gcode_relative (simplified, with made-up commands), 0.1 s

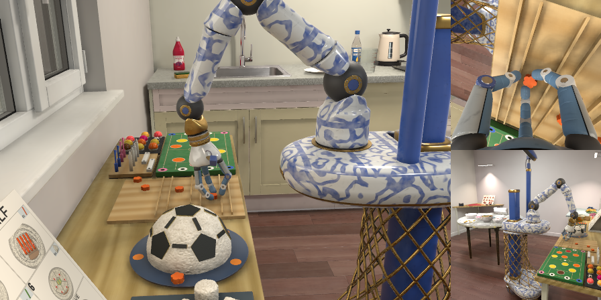R 409 -8 31, -24 5 -97, 95 -20 -24, 24, tips 0 -18 146, 18 10 146, -19 10 146. Base. Camera 405 1156 536, -2 -95 -31, -100 3 -2

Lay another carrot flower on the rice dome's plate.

G91 G1 X0.0 Y0.0 Z5.0 A0.0 B0.0 C0.0 S9.2
